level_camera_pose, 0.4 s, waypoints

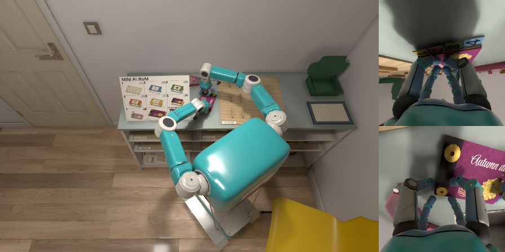R 100 1300 1050, 1 100 0, -80 1 -60, 42, tips 0 -28 123, 28 0 123, 0 28 123, -27 0 123. L 104 1298 925, 33 77 54, -91 41 -3, 11, tips 0 12 123, 13 0 123, 0 -13 123, -12 0 123. Base. Camera 1327, -1 86 51, 100 1 0
R525825512501600500420501440042t500500500i500500500m500500500r500500500 L526825481533577554409541497011t500500500i500500500m500500500r500500500 B500500500

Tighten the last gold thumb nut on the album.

R525825512501600500505500400038t500504500i497500500m500496500r504500500 L526826481533578553409541497014t500502501i507500503m500499501
